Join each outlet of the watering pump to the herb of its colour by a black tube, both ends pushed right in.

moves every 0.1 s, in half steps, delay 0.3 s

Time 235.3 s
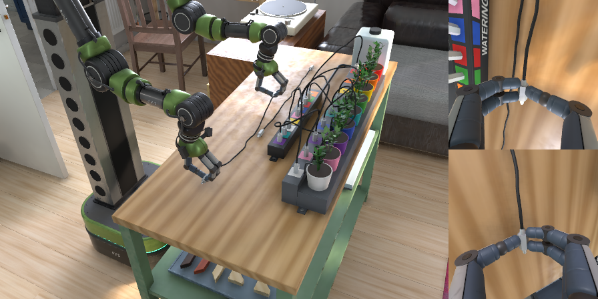C538 R477702478536592484573461443007t500488629i512512631m488512630e401643533 L536701587531591474413539531006t500511628i512488630m488488630e456644638

R481406595532536448500t500508495i500492495m500493496 L449408537444462501500
R474398595533532450500 L447402534447466500500t500494497i500508496m500507496
R476406585530526458500 L452410527455472501500
R478424567526518469500 L461428520466480500500
R486448544518510479500 L473452511477486500500
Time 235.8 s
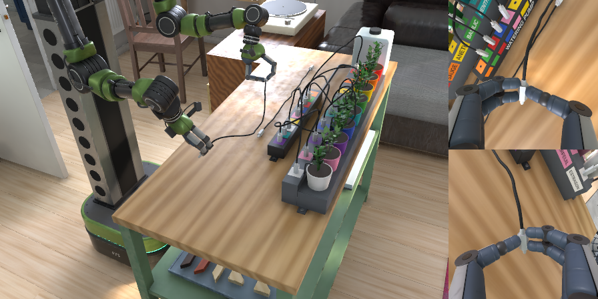C538 R475685497565575486534454418006t500489628i512512631m488512631e382649547 L527685594544575450411543486006t500511628i512488631m488488630e437650649

R492470523 L485474507
hold
hold
hold
Rt500507497
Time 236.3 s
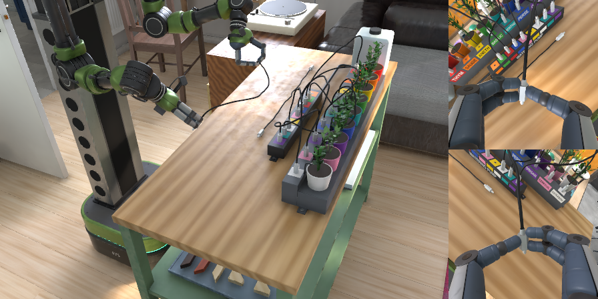C538 R472675506574566488521461410006t500489628i512512631m488512631e374650554 L522675596550566444413540470006t500512628i512488631m488488630e428650652

hold
hold
hold
hold
hold
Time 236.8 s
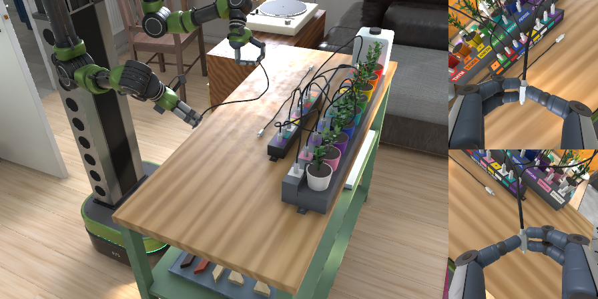C538 R472674506574566489521461410007t500489629i512512631m488512631e374650554 L522675596550566444413540470006t500512628i512488631m488488630e428650652

B500502499
B502509496
B505521491
B509535485
B511547479
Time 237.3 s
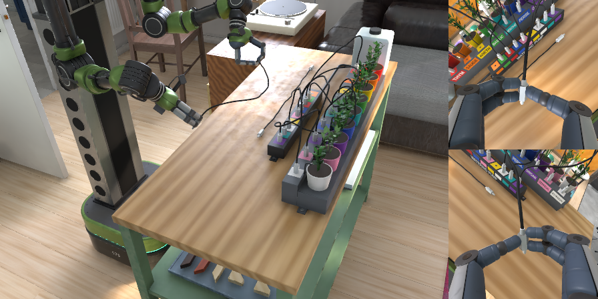C538 R472674506574566488520461410007t500489629i512512631m488512631e374650555 L523674596549566443413540471006t500512628i512488631m488488630e429650653

B513555476
Lt500494498i500508495 B515560474
B516562473
B515560473
B513554475
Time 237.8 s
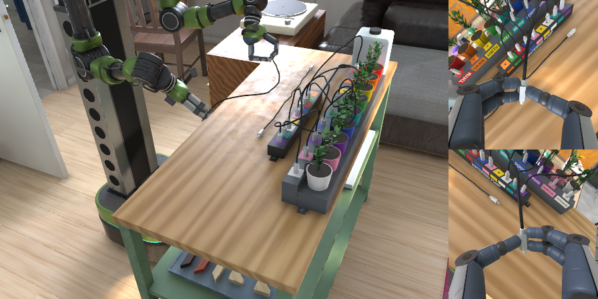C538 R482674519573566483514461409007t500489629i512512631m488512631e388650574 L539675605545566440411539477006t500512628i512488631m488488630e450650668

B511545479
B509535484
B506523490
hold
Rt500506498i500491495m500492495
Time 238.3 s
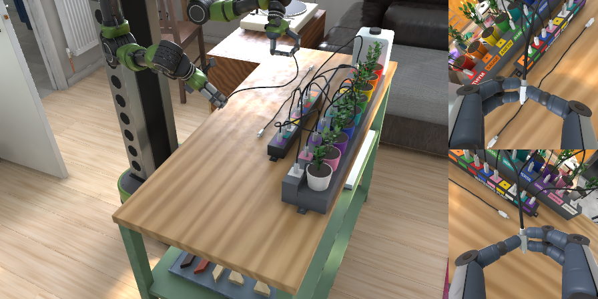C538 R493674531571566476506461408007t500489629i512512631m488512631e403650594 L557675611540566436409539484007t500512629i512488631m488488630e473650682

hold
hold
hold
Rt500505498i500494496m500495497
hold
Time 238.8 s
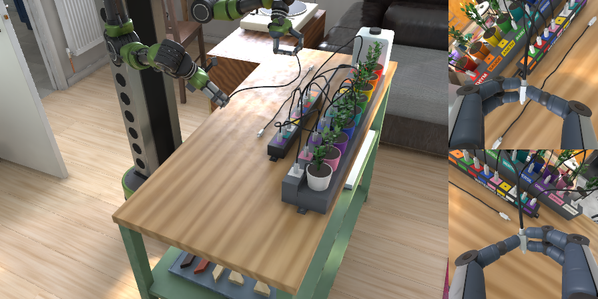C538 R493674530571566476505461408007t500488630i512512631m488512630e405650596 L557674611539566436409540485007t500512629i512488631m488488630e475650683

hold
hold
hold
R513498505500502494500 L498498489494500500500
R536496511500504487500 L497498471483502500500
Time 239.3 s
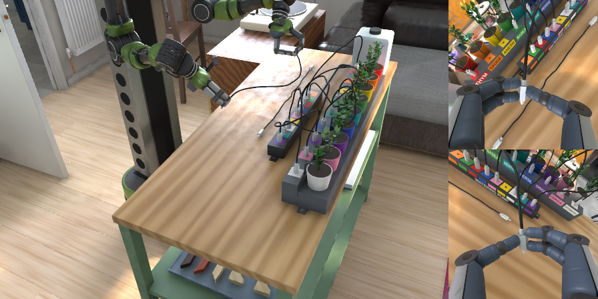C538 R494674531571566476505461408007t500487630i512512631m488512630e405650596 L558675611539566436409540485007t500512629i512488631m488488630e475650683

R571494521503506474500 L499496444468502499500
R600490530503512461500 L498494423451502500500
R619488541507518451500 L502490411441496500500
R626484545511524446500t500506497i500493496m500494496 L508488412432488501500
R620486550515528446500t500507496i500492495 L519488424431478503500
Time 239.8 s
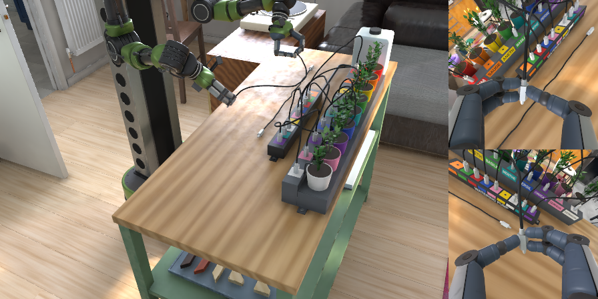C538 R503674533577558475498462408007t500487630i512512631m488512630e405650596 L558674604539556427409538481007t500512629i512488631m488488630e475650683

R610490550521534448500t500508496m500493496 L531494439432468505500
R591502548524540451500 L544508461437458509500
R574514543528544457500 L555522482445450512500
R560530534526540463500 L566538494455450512500
R551544523522534468500 L573546492466454511500
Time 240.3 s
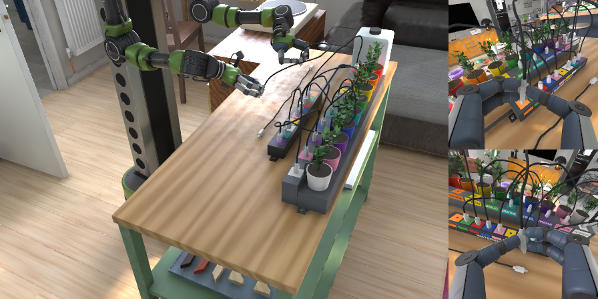C538 R527671542587533463469477408007t500488630i512512631m488512630e403650598 L563672588550521416414522454007t500512629i512488631m488488630e474650683

R552556504511522474500 L582544472476466506500
R554562485504512478500 L587534446484478503500
R556562469494506481500t500505498i500494496m500495497 L591524429490488499500
R552558461492506482500 L589518419493494495500
R544552461489506483500 L579512422496498494500
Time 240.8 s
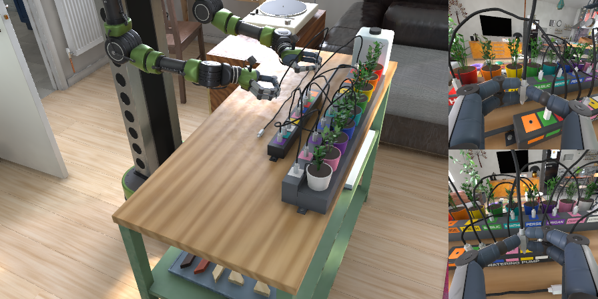C538 R540680545584519449448499415007t500488630i512512631m488512630e407650596 L580679583571505430430502429007t500512629i512488631m488488630e481650679

R531546467489504483500 L567508433496500494500
R520536475490504486500 L547502451497500497500
R511524483 L530500468
R505512491 L517498483
hold
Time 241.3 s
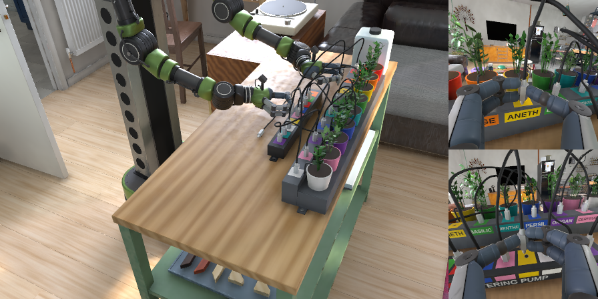C538 R547689539584507446445499416007t500487630i512512631m488512630e421648589 L594682570572501431431502428007t500512629i512488631m488488630e501644665

hold
hold
hold
hold
hold
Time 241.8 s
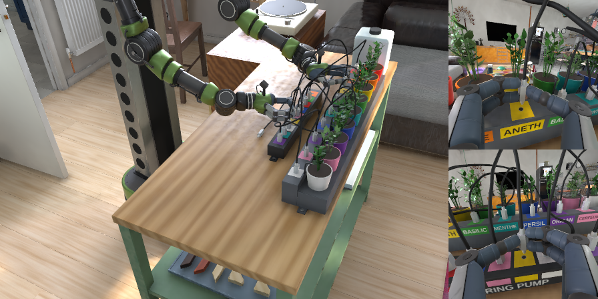C538 R548691538583505445445499417007t500487630i512512631m488512630e423648588 L596682568572501431431502428007t500512629i512488631m488488630e504642663

hold
hold
hold
hold
R499506502 L499506502
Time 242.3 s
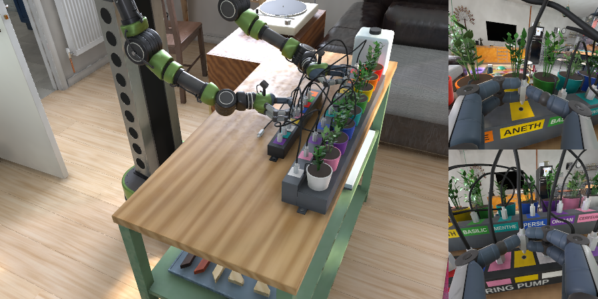C538 R548691538583505445445499417007t500487630i512512631m488512630e423648588 L596682568572501431431502428007t500512629i512488631m488488630e504642663

R499512502 L499514502
R499516502 L499518502
R500514500 L499516502
R499514502 L499514502
R497512501 L497512501
R497512501 L497512501
R496512501 L496512501
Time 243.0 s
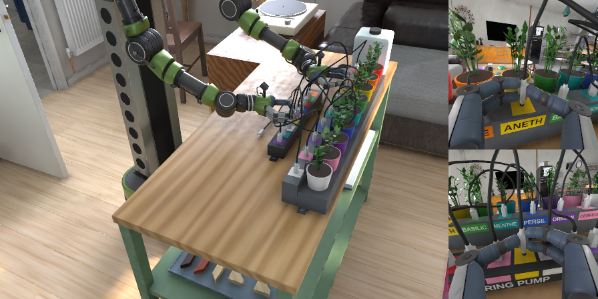C538 R548693538583505445445499417007t500487630i512512631m488512630e425647587 L597685568572501431431502428007t500512629i512488631m488488630e506641662

Rt500507496i500493496 L497510501500500500500
R497510501500500500500m500494497
R497508501t500508495i500492495m500493496
hold
hold
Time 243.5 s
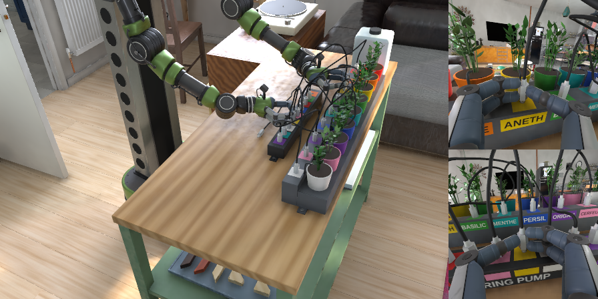C538 R548695538583504445445499417007t500488630i512512631m488512630e426647586 L597686568572500431431502428007t500512629i512488631m488488630e508640660

hold
hold
R497506501499500504500t500510495i500490494m500491495 L497506501504500501500t500492496i500510494m500509495
R497508501500500506500t500516489i500485490m500486491 L498506499506500502500t500485491i500515490m500514491
R497510501499500508500t500520484i500481487m500483488 L498508499508500503500t500481486i500519487m500518488
R497512501t500520485m500482488 L496512501
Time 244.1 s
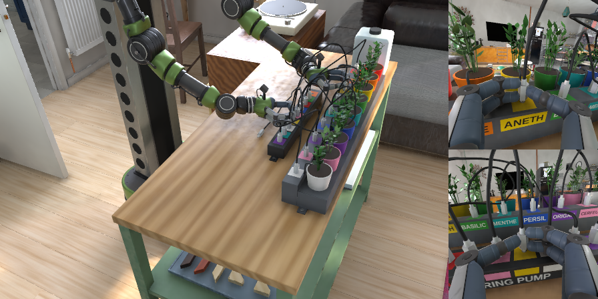C538 R548695538583504445445499417006t500488629i512512631m488512630e427647586 L597686568572500431431503428006t500512629i512488630m488488630e508640660

R495518502t500518488i500480487m500482487 L496516501t500482488i500520486m500519487
R493526502t500517489 L494522504504500501500t500484490
R492532504i500480486 L494528504m500519486
R490534503 L494534506
R490538503 L494536504
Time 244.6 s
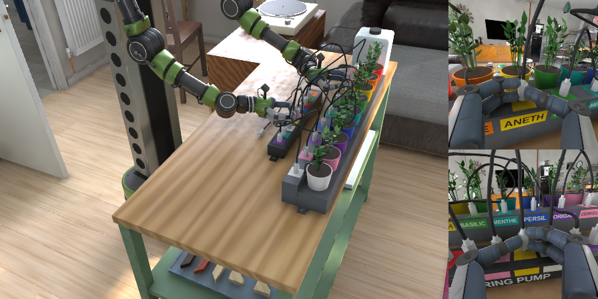C538 R549696538583506445445497417004t500491627i512512631m488512631e427647586 L597687568572502431431504428004t500509627i512488631m488488631e507640660

R490540503t500518486i500481488m500482488 L492538506t500482486i500519488m500518488
R490538503502500505500
hold
hold
hold
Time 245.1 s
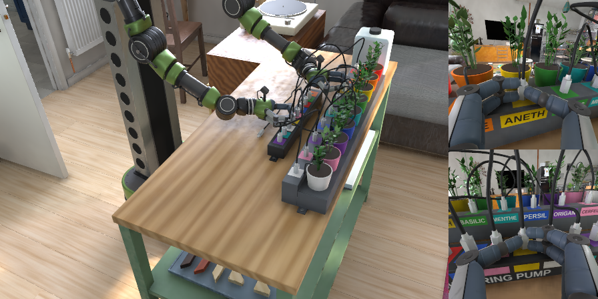C538 R549697538583505445445496417005t500491627i512512631m488512632e429646585 L597688568572502431431505428004t500509627i512488631m488488631e509639659

hold
R493516502502500501500t500510494i500490495m500490495 L495514502501500503500t500490494i500510495m500510495
R496502501500500500500t500499500i500499500m500499500 L496502501500500500500t500499500i500501500m500501500
R496500501t500498500i500501500m500501500 L496498501t500502500i500499500m500499500
Rt500497500i500502500m500503500 Lt500503500i500497500m500497500
Rt500497500i500504500m500505500 Lt500504500i500497499m500496499
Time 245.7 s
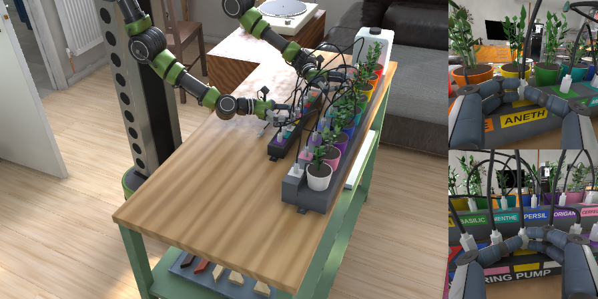C538 R548697538583505445445495417005t500491627i512513631m488512632e428646586 L596688568572503431431506428005t500509627i512487631m488488632e508640660

R493500502t500494501i500506500m500507500 L494498504t500507501i500495499m500493499
R485498507t500492502i500505499m500507499 L488496510t500507501
R476494515t500495502i500502499m500507499 L478492520t500505502i500498500m500495500
R463480527503498503500 L465482532501500503500m500497500
R454464539506496506500t500496501i500503500m500506500 L451470546503500503500t500504501i500497500m500495499
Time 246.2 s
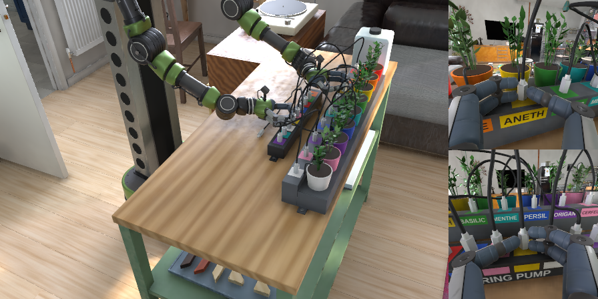C538 R548697538583505445445495417017t500483628i512519631m488517631e426647587 L596688568572502431431506428018t500517628i512482631m488482631e506641661

R452446544509494510500m500503500 L437462562504500506500m500498500
R454436545510494514500i500502500m500500501 L427464574506500506500
R455432537511496517500m500498500 L420468580506502506500m500501500
R456432529512498521500 L420470582508504503500
R454430522507494522500 L432460582510510497500
